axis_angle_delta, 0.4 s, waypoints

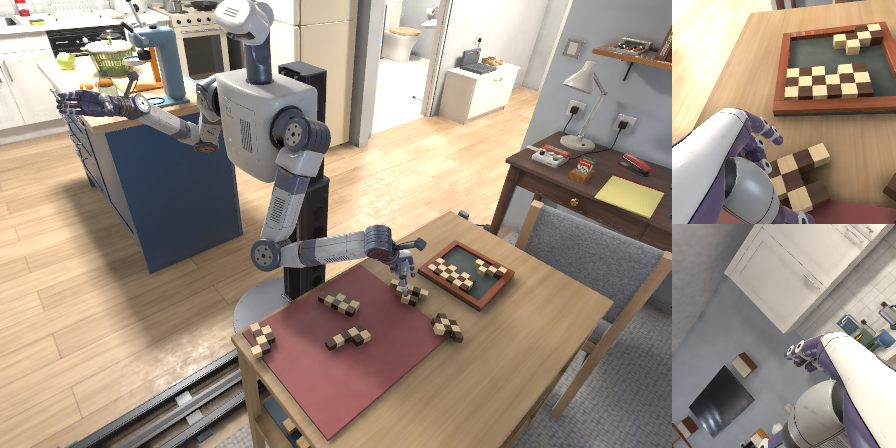R 434 -286 463, 45 88 15, 80 -47 37, 96, tips 15 -12 123, 21 106 124, 4 106 125, -13 107 122, -28 104 102. L -43 548 63, -6 40 -91, 91 39 12, 55, tips 15 1 124, 15 -95 125, 7 -44 74, -10 -40 66, -22 -39 59. Base. Camera 720 955 883, -59 -55 -60, -71 71 5

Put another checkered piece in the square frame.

right position: 0.0 0.0 0.0
left position: 0.0 0.0 -3.5; rotation: -0.88 -0.07 -0.47 0.1; thumb: 0.0 0.0 0.0; index: 0.0 0.0 0.0; middle: 0.0 0.0 0.0; ring: 0.0 0.0 0.0; little: 0.0 0.0 0.0
base: 0.0 0.0 0.0
